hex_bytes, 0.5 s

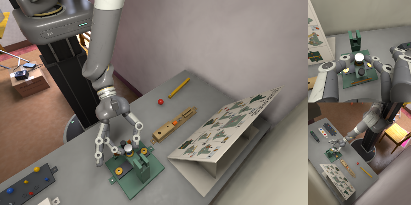R -90 512 240, 36 59 -72, -90 0 -44, 26, tips 0 -27 176, 30 95 176, 0 22 178, -30 94 176. Camera 667, 0 76 64, 100 0 0

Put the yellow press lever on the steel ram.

800800800800800800C208007D680380091A75B80084D80380091775C
